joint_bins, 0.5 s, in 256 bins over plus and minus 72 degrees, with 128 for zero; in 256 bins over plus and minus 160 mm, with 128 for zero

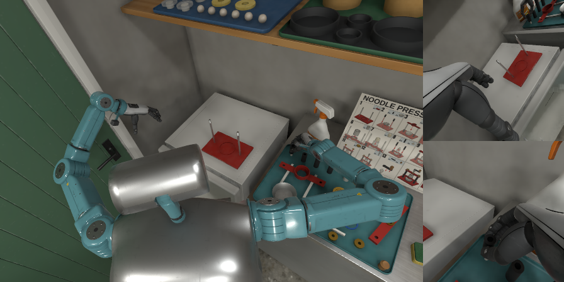R joints 52 91 -67 106 69 -22 66, 481 -439 66, 25 49 -84, 89 -46 0, 15, tips 15 30 124, 23 60 125, 6 61 125. L joints 94 42 -60 81 97 -84 -20, 552 198 271, 0 0 -100, -50 86 0, 96, tips 15 12 123, 21 -106 124, 4 -106 125. Torso joints 341. Base. Camera -199 -162 986, 65 8 -76, -5 -99 -15

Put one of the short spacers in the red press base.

140 109 139 139 107 94 154 2 128 130 128 128 127 128 128 127 128 128 128 128 128 128 128 128 255 128 128 128 128 128 128 128 128 128 128 128 128 128
